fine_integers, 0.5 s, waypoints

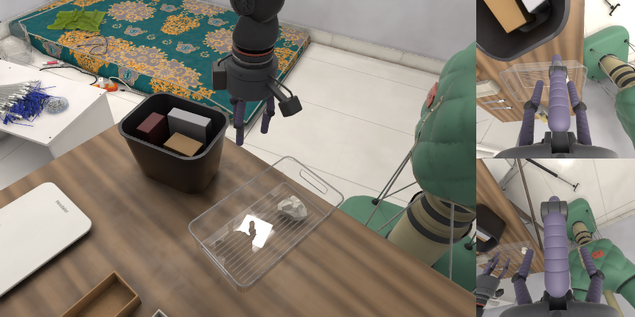R 563 11 300, 0 0 -100, 0 -100 0, 102. L 504 351 174, 0 0 -100, 3 -100 0, 52. Camera 331 789 600, 27 -62 -74, -90 -43 4
56322,1101,29985,31395,-14,-23,10194,50434,35116,17392,-31396,-432,45,5198

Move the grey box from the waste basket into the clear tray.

56334,1148,30061,31397,-14,-33,10194,62470,33129,18574,-31437,-1,26,5199
